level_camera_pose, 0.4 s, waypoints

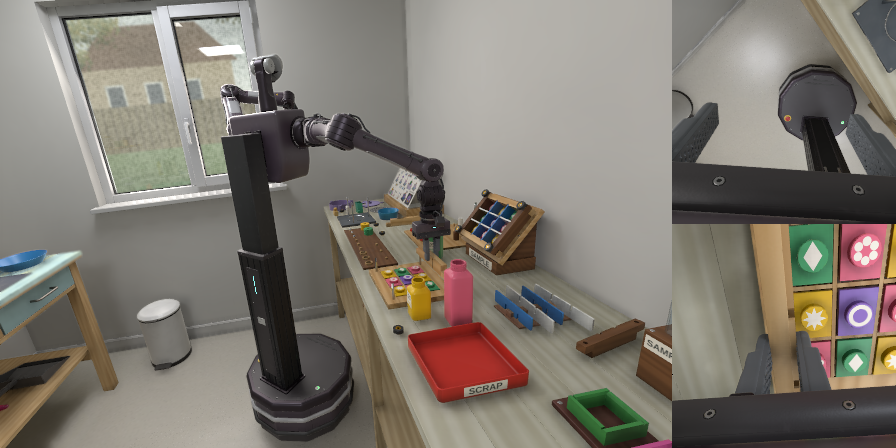R 270 459 1028, 0 100 0, -99 0 -14, 19. L -239 146 1910, 0 100 0, 80 0 -60, 110. Base. Camera 552, -3 30 95, 99 10 0
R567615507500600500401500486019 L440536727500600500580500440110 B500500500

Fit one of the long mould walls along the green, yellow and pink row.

R567617507500600500401500486010
